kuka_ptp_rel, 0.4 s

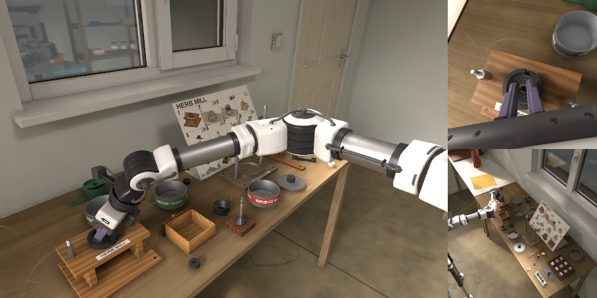R joints 12 89 -98 77 -111 56 43, 885 331 98, 46 28 -84, 50 -87 -1, 16. Torso joints 647. Base. Camera 319 528 590, 61 -66 -45, -73 -69 2

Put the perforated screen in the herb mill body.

PTP_REL {A1 0.05, A2 0.19, A3 0.15, A4 0.11, A5 0.15, A6 0.19, A7 -0.04}
GRIP(31.0)
